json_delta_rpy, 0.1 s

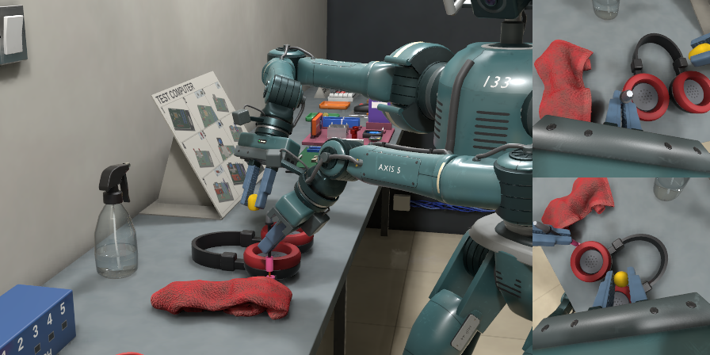R 436 -209 108, 43 21 -88, 44 -90 0, 22. L 484 -70 76, 31 -56 -77, -87 -49 0, 4. Base. Camera 1077 975 510, -47 -84 -26, -87 49 -1

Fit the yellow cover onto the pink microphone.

{"right": {"grip": 0.08}, "left": {"position": {"x": -0.1, "y": -0.1, "z": -3.0}, "grip": 0.00}}
